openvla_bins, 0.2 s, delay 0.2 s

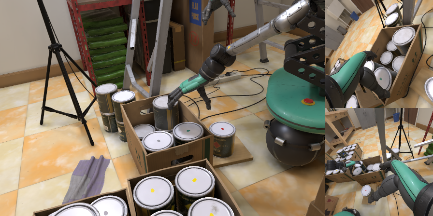R 245 -392 1092, 9 95 -31, -99 13 10, 96, tips 15 -12 123, 21 106 124, 4 106 125, -13 107 122, -28 104 102. L 102 -5 916, 6 88 47, 97 5 -23, 96, tips 15 17 119, 21 -114 118, 4 -116 119, -12 -117 116, -28 -114 95. Camera 791, -8 -85 -52

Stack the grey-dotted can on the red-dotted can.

128 128 128 128 128 128 255 128 128 128 128 128 128 128 128 128 128 128 128 128 128 128 100 140 114 120 143 142 255 128 128 128 128 128 128 128 128 128 128 128 128 128 128 128
